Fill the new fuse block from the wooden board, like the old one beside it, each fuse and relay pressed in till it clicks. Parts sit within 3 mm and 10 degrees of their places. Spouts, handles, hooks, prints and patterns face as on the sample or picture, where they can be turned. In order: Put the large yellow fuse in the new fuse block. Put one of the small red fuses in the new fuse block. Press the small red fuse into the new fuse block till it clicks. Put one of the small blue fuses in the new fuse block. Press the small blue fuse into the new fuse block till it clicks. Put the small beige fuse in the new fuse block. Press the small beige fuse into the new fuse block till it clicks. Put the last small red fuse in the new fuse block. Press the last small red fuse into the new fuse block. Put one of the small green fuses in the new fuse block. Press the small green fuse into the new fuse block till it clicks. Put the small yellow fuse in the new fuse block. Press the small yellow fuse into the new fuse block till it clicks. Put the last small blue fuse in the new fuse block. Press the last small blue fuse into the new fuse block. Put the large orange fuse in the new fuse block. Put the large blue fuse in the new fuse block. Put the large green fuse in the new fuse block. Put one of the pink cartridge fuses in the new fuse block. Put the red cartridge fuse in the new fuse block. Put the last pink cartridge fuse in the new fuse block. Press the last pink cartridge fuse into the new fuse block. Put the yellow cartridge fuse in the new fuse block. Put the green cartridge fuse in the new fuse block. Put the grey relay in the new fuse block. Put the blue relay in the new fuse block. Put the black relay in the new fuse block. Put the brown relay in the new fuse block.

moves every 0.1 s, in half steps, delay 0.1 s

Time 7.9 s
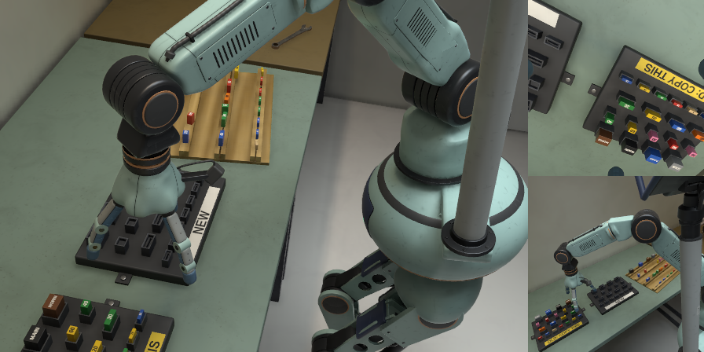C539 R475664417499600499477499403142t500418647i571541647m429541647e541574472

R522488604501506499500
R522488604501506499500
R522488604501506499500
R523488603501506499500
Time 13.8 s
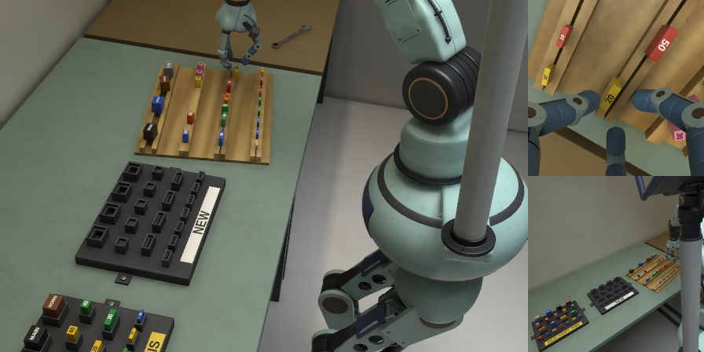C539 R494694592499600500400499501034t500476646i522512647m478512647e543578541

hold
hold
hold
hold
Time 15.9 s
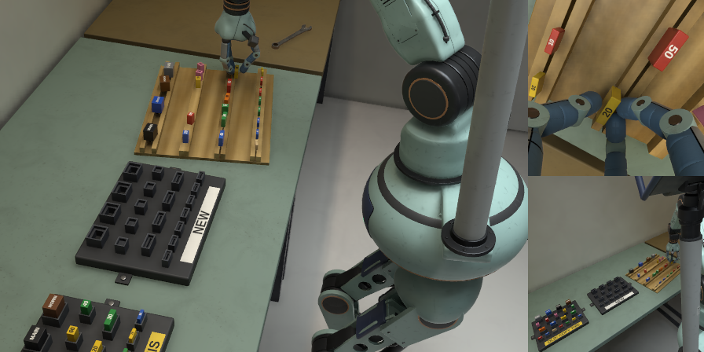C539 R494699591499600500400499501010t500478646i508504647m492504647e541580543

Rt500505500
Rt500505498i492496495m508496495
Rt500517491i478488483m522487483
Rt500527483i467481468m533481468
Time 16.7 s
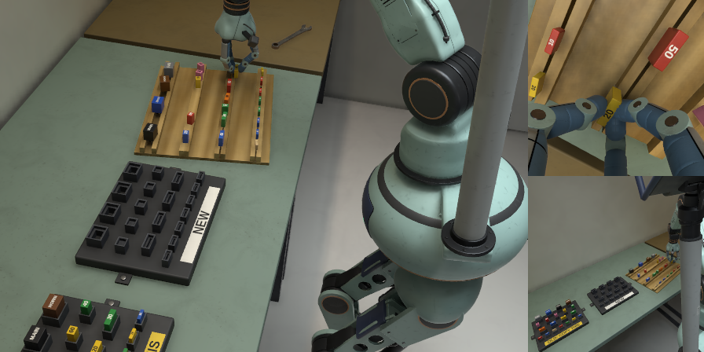C539 R494699591499600500400499501002t500484645i505502646m495502646e541580543

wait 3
R500496500
R500492500
R499476499
R497450494500496500500
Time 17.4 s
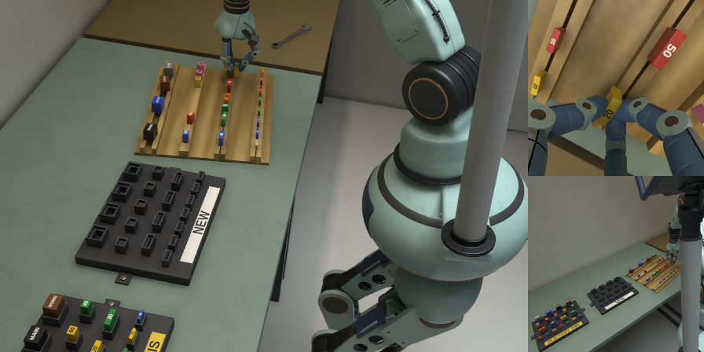C539 R494698591499600500400499501002t500484645i505502646m495502646e541580543

R495436476501480499500
R492440445501460499500
R484456421501442499500
R482478408500432497500
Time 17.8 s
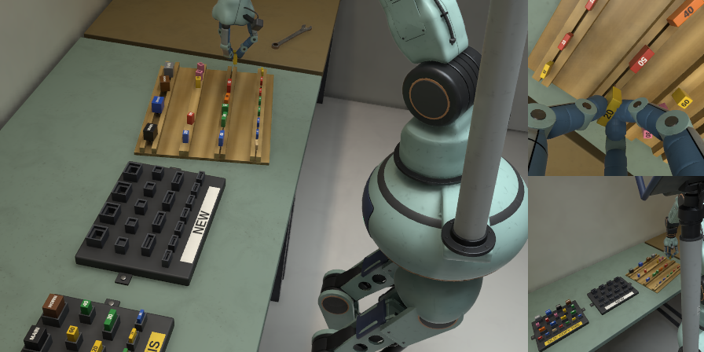C539 R492684581500600502404500473002t500484645i505502646m495502646e546571533

R481494404500428497500
R481500404501426499500
R481500404501426499500
R482500403500428497500
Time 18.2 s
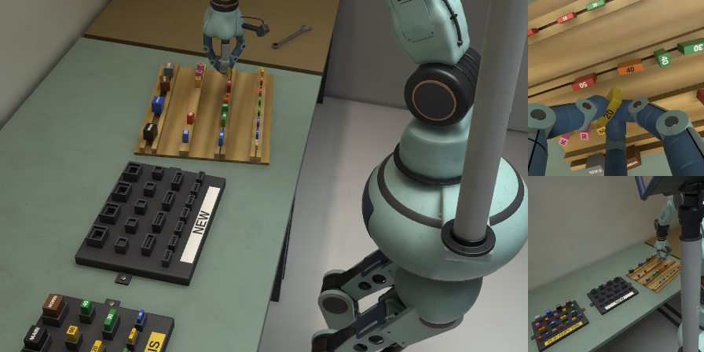C539 R489683562500600503428502431002t500484645i505502646m495502646e547568525

R481500404500428497500
R482500406500426497500
R482500406500426497500
R481500404500428494500
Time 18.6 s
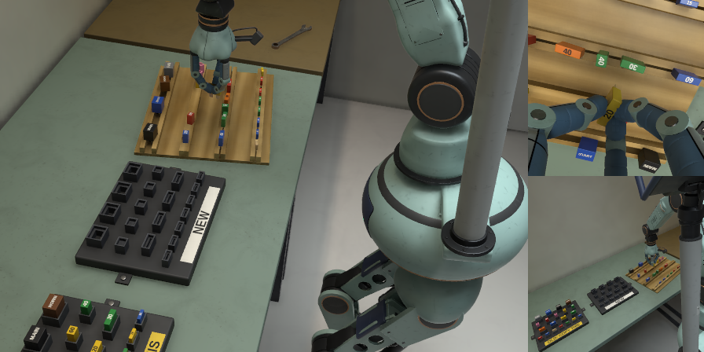C539 R484683538500600505483505402002t500484645i505502646m495502646e547565514

R480500406500428494500
R481500407498428496500
R482500406498428496500
R482500406500428497500
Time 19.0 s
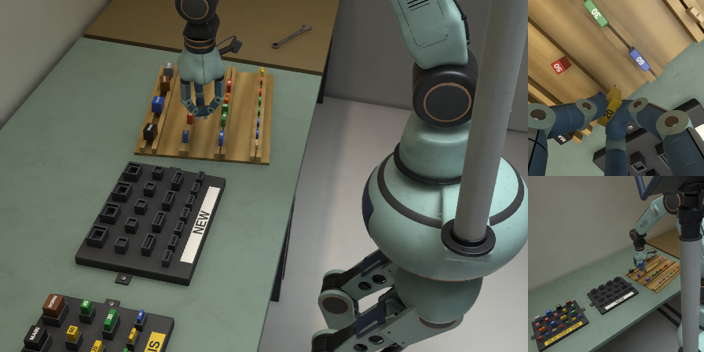C539 R480683517502600506538505407002t500484645i505502646m495502646e546565507

R481500404498428496500
R481500404500428494500
R481500404500426494500
R482500406500426494500
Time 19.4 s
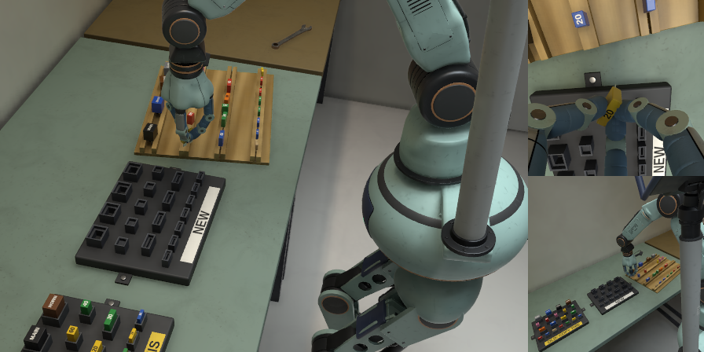C539 R477683499502600508577504436002t500484645i505502646m495502646e544566501

R482504406497434494500
R481508407497446494500
R483516423498462496500
R488526447499480499500
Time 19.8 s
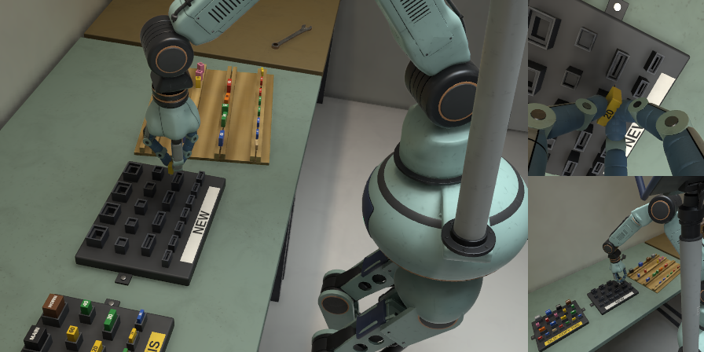C539 R473685478502600508597500478002t500484645i505502646m495502646e539569493

R495526470499492501500
R498518490
R500508500
hold
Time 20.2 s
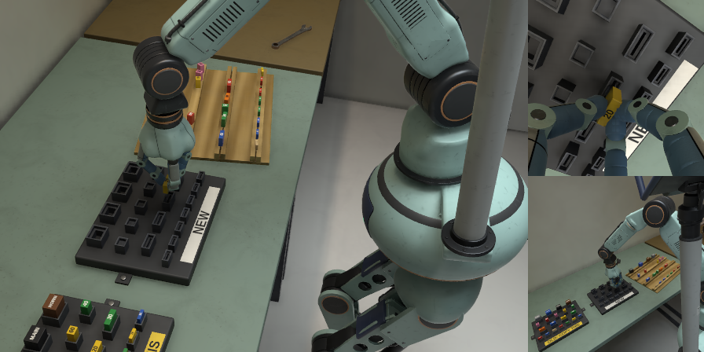C539 R472689472502600508599500484002t500484645i505502646m495502646e535573489

hold
R501512499
R501522499500502497500
R500518500
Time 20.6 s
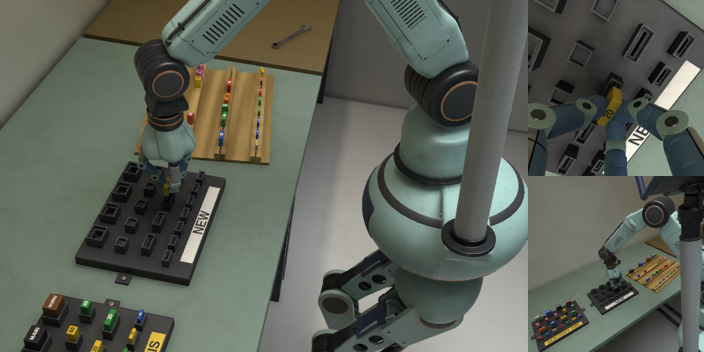C539 R472692472503600508599499483002t500484645i505502646m495502646e534574489

R500508500500500500500
R500504497499500501500
R500502494496500502500
R500504500490500502500
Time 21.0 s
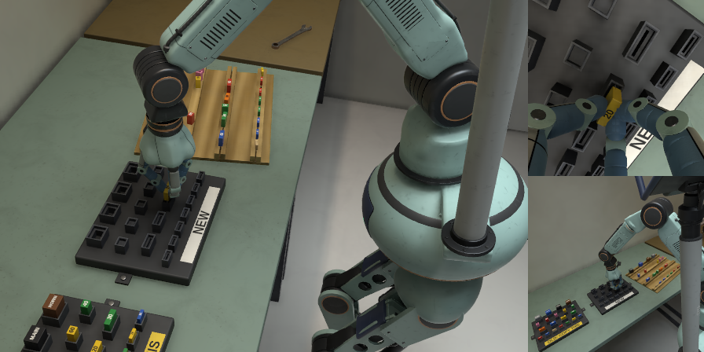C539 R472693471502600507599499483002t500484645i505502646m495502646e533574489

R502508507486500503500
R502512507489500503500
R500516503
R500520500
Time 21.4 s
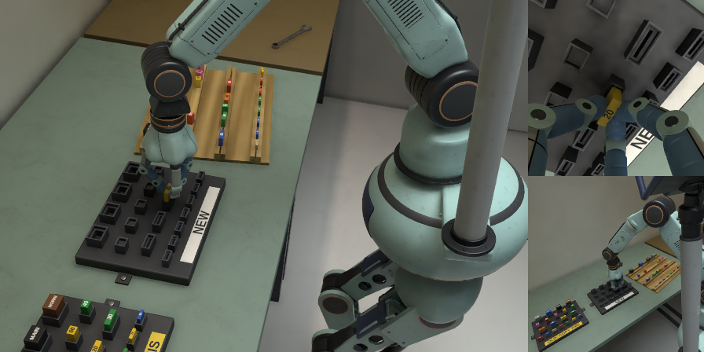C539 R472695472501600499599499483002t500484645i505503646m496502646e534574491

R500522500
R500524500
R500524500
R500524500
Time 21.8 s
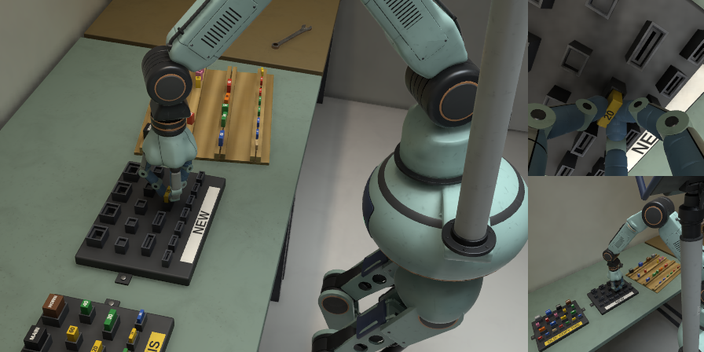C539 R472696472500600499599500483002t500484645i505503646m496503646e533574491

hold
R500516500
R501506501
R501502501
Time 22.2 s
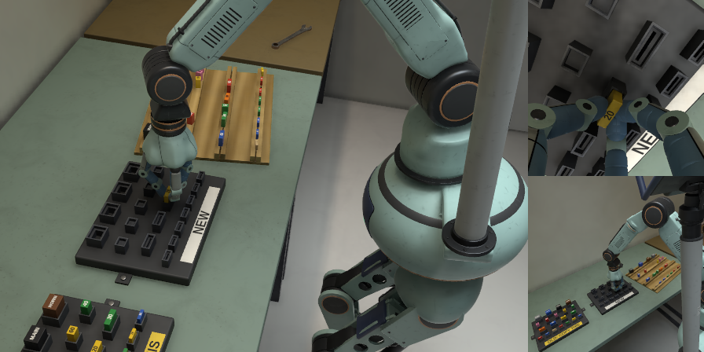C539 R472696472500600499599499483002t500484645i505503646m496503646e533574491

R500500500
hold
R500500500
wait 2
Rt500493499i496498496m504498496
Rt500486499i507504501m493504501
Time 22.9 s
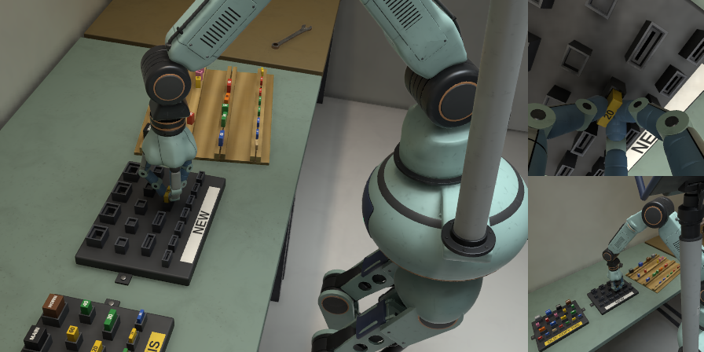C539 R472696472501600500599499483002t500484645i505503646m496503646e533574491

Rt500488498
Rt500489499
Rt500499502
Rt500502503
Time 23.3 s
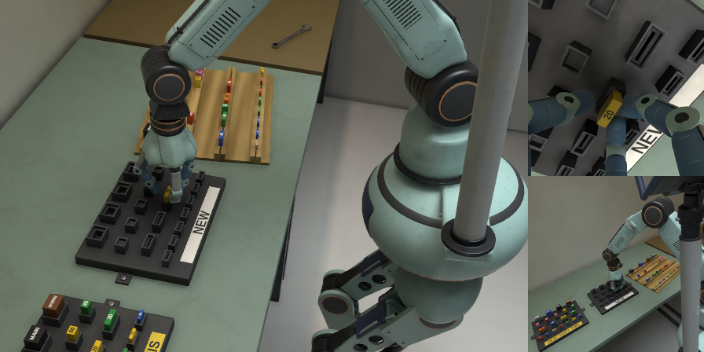C539 R472696472501600500599499483022t500470643i512506647m489506647e533574491

Rt500504503
hold
hold
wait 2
R500494500
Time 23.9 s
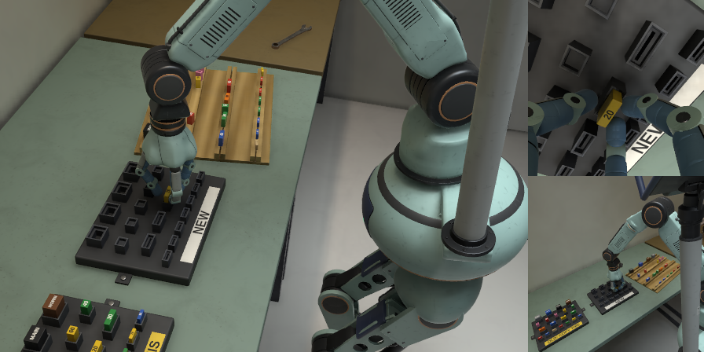C539 R472696472501600500599499483019t500474646i512507647m489506647e533574491

R501486501
R502466504
R506450514500506500500
R516454541500526500500
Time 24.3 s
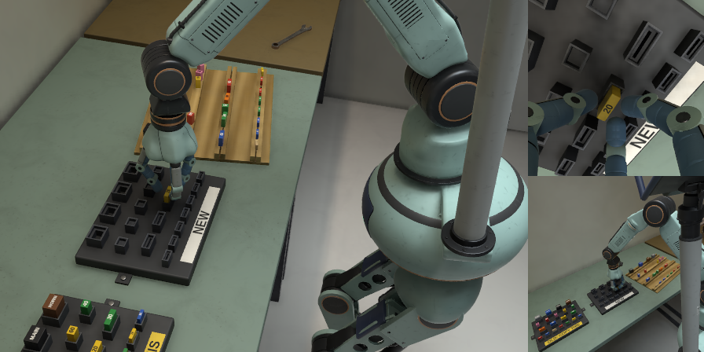C539 R472691473501600500598499482019t500474646i512507647m489507647e537571492

R528470569501548499500
R531486583501564499500
R531496583501572499500
R531500580501574499500
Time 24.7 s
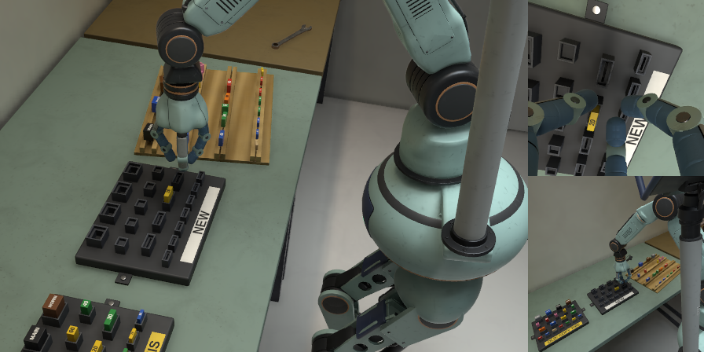C539 R477685486501600499588499453019t500474646i512507647m489507647e543567498

R530500579503572500500
R531500580503574500500
R531500580503574500500
R531500580503574500500
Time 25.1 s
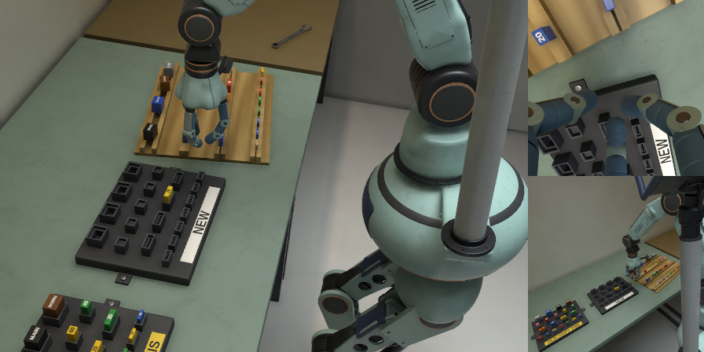C539 R484685503500600499549499413019t500474646i512507647m489507647e548564504

R530500579501572499500
R530500579501574499500
R530500579503574500500
R531500580503572500500
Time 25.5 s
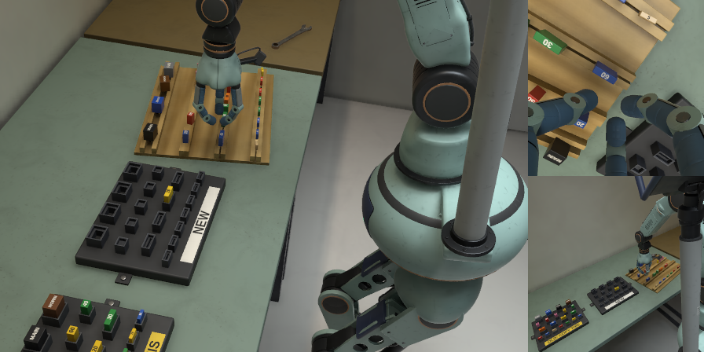C539 R491685524500600500486500401019t500474646i512507647m489507647e553562510

R530500579501572501500
R530500579500572500500
R531500580501574499500
R530500579501574499500
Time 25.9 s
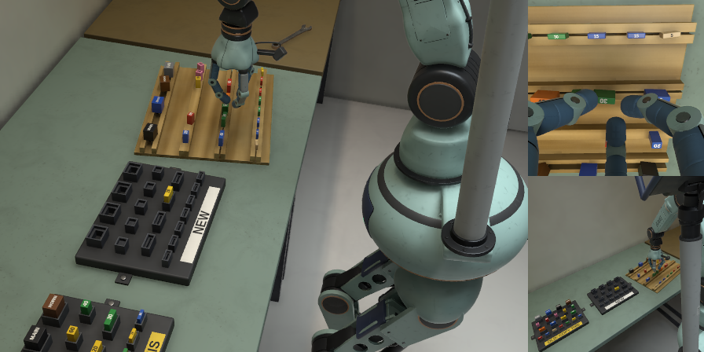C539 R497685539500600499442499419019t500474646i512507647m489507647e554561514

R529500577503572500500
R530500579503572500500
R530504579500570500500
R530518576500562500500
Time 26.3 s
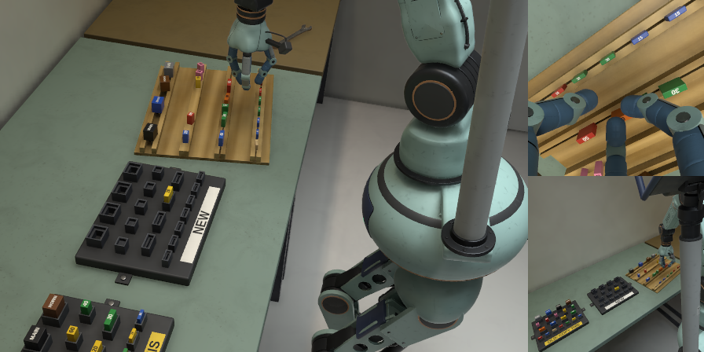C539 R505685559500600500405500470019t500474646i512507647m489507647e555563522

R527530567501548499500
R517540543501528499500
R507542518503510500500
R502530504
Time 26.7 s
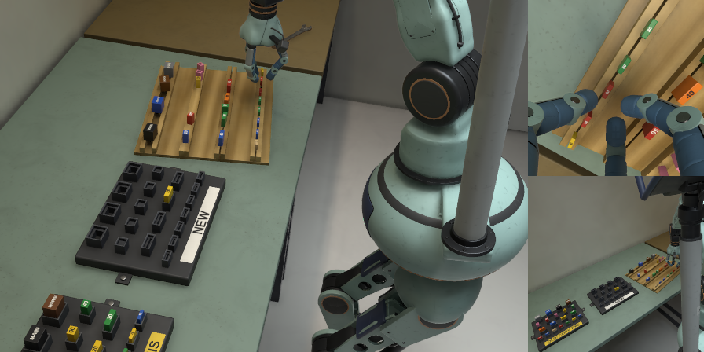C539 R509692571500600500400500500019t500474646i512507647m489507647e552567529

R500514500500500500500
R499504499500500500500
hold
hold
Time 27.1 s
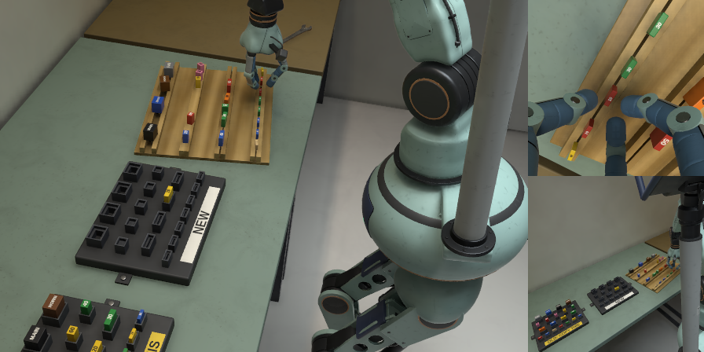C539 R509695571500600500400500500019t500474646i512507647m489507647e551567530

hold
Rt500503500
hold
Rt500503500
hold
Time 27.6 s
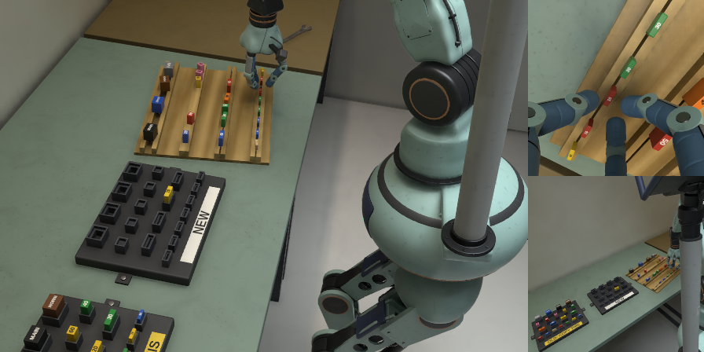C539 R509695571500600501400500500018t500476646i512507647m489507647e551567530

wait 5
R501506501
R501514501500498500500
R501522501
R499524501
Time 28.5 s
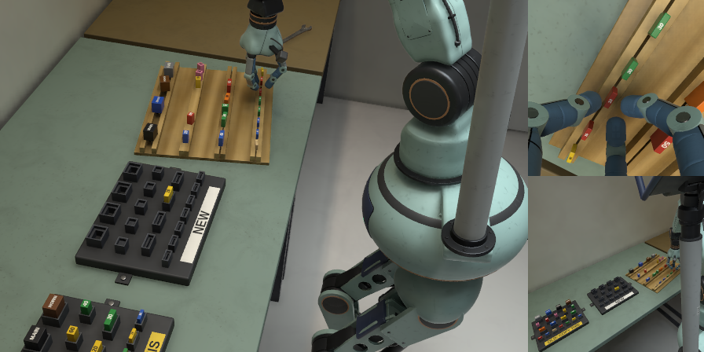C539 R510697572500600500400500499017t500477646i512507647m489507647e549569531

R499518501
R500510500
hold
hold
